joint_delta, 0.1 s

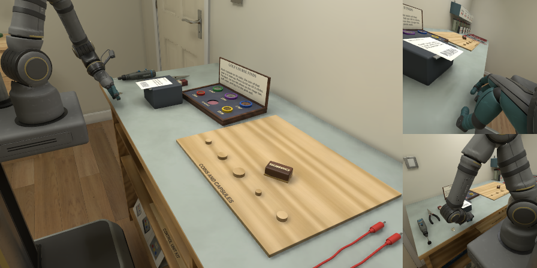R joints -29 16 21 139 129 -63 13, 316 93 17, 42 -4 -91, -8 -100 1, 19, tips 13 17 90, 14 62 91, 5 37 62. Torso joints 527. Base. Camera 147 -970 456, 37 78 -50, 90 -43 0

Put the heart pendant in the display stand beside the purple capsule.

R501498500502500501499501t500500500i500500500m500500500 B500544500
